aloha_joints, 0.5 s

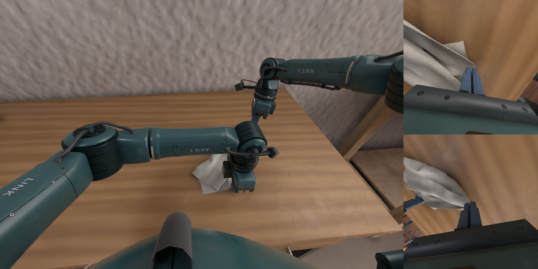R joints 96 34 -118 64 -60 76 -46, 546 -241 867, -17 18 -97, 91 -36 -23, 3. L joints 72 -10 -93 79 -108 87 -3, 360 -140 815, 1 0 -100, -100 4 -1, 2. Torso joints 366. Base. Head -7 45. Camera 110 -10 1296, 71 -8 -70, -12 -99 0
[1.262, -0.168, -1.629, 1.379, -1.879, 1.513, -0.048, 0.02, 1.681, 0.589, -2.054, 1.115, -1.045, 1.324, -0.797, 0.03, 0.366, 0.000, 0.000, 0.000, -0.119, 0.781]

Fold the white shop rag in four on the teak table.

[1.279, -0.159, -1.613, 1.395, -1.857, 1.532, -0.047, 0.03, 1.699, 0.595, -2.054, 1.131, -1.049, 1.331, -0.780, 0.05, 0.366, 0.000, 0.000, 0.000, -0.119, 0.781]
